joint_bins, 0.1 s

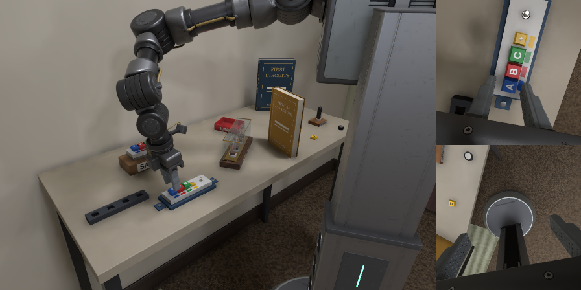R joints 119 6 -118 128 -54 9 -153, 379 -78 283, 0 0 -100, 0 -100 0, 110. L joints -26 77 -127 102 73 -9 -141, -150 530 60, 16 -9 -98, -54 -84 0, 35. Torso joints 926. Camera -782 213 541, 85 24 -46, 27 -96 0

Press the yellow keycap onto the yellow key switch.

128 128 128 128 128 128 128 255 135 139 131 142 117 129 123 81 128
